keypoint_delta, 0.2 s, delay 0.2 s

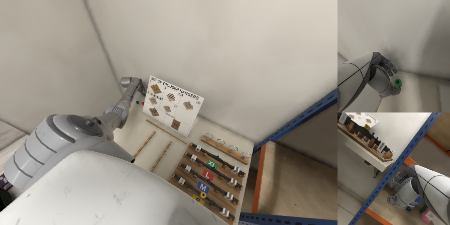R 301 782 -218, 23 87 44, 41 -50 76, 26, tips 15 30 134, 25 71 135, 6 72 136, -11 72 131. L -233 694 803, 29 95 4, 11 1 -99, 38, tips 14 -24 134, 26 -78 136, 7 -78 135, -11 -43 71. Base. Head 33 51. Camera 1594, 0 78 63, 100 0 0

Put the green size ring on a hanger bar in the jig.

R500500500498502496502498503t500500500 L502511501499501500499501500t500499500r500500500 B500500500
